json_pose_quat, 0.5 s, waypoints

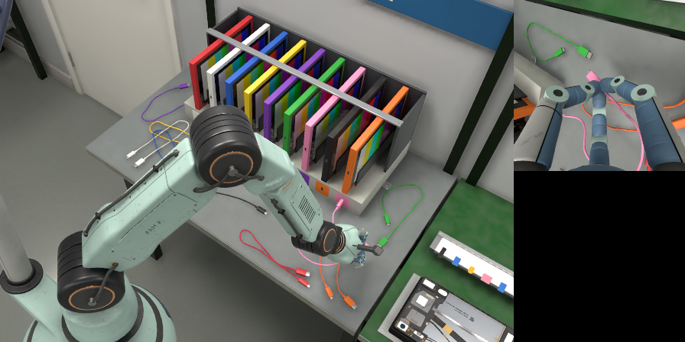R 467 -330 79, 58 -22 -79, -78 16 -61, 0, tips 0 -5 145, 9 3 145, -7 4 146. Base. Camera -185 -526 1205, 48 38 -79, 61 -79 -1
{"arm": {"position": [0.467, -0.330, 0.079], "rotation": [0.168, -0.585, 0.743, -0.278], "gripper": 0.000, "thumb": [0.000, -0.005, 0.145], "index": [0.009, 0.003, 0.145], "middle": [-0.007, 0.004, 0.146]}, "base": [0.000, 0.000, 0.000]}

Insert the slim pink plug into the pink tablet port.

{"arm": {"position": [0.487, -0.251, 0.122], "rotation": [-0.032, -0.649, 0.721, -0.240], "gripper": 0.018, "thumb": [0.000, 0.013, 0.133], "index": [-0.017, -0.010, 0.126], "middle": [0.020, -0.011, 0.124]}}
